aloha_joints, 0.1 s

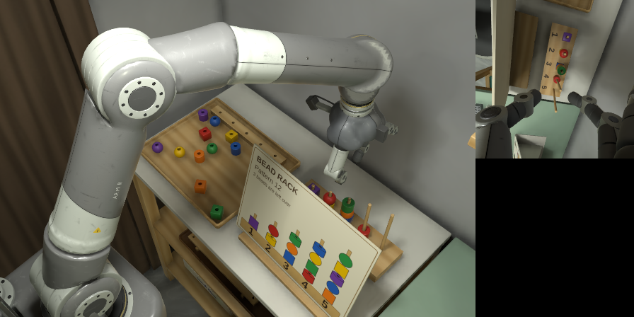R joints 8 22 -14 92 -14 73 -46, 604 -184 289, 6 -2 -100, 100 5 6, 43, tips 0 -34 176, 30 122 159, 0 32 178, -30 124 157. Torso joints 722. Base. Camera -20 -485 1116, 45 45 -77, 67 -74 -5
[0.141, 0.392, -0.238, 1.614, -0.250, 1.275, -0.808, 0.28, 0.000, -0.034, 0.176, 0.030, 0.122, 0.159, 0.000, 0.032, 0.178, -0.030, 0.124, 0.157, 0.722, 0.000, 0.000, 0.000]

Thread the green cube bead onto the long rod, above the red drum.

[0.075, 0.274, -0.205, 1.711, -0.310, 1.289, -0.839, 0.29, 0.000, -0.034, 0.176, 0.030, 0.126, 0.156, 0.000, 0.032, 0.178, -0.030, 0.124, 0.157, 0.722, 0.000, 0.000, 0.000]
